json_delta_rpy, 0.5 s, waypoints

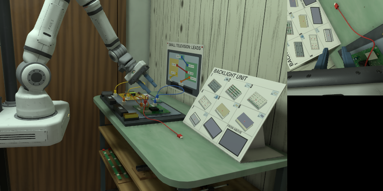R 548 77 172, 66 -33 -67, -61 29 -74, 31. Base. Camera 330 -1092 426, 15 96 -24, 99 -15 2

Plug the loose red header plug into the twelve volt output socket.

{"arm": {"position": {"x": 24.1, "y": -45.3, "z": -2.1}, "rotation": {"roll": 21.9, "pitch": -2.7, "yaw": -35.3}}}
